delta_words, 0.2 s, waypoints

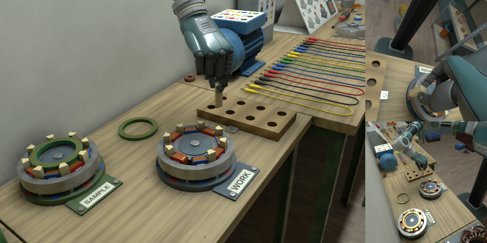R 52 279 607, 1 100 1, 48 1 -88, 0, tips 15 36 124, 16 58 125, 6 44 65, -10 41 57, -22 40 52. Base. Camera 418, -3 51 86, 100 6 0

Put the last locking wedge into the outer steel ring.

R left 31 near 64 cw 21t502511496i501491497m500501498r500500500l500500500 B500500499
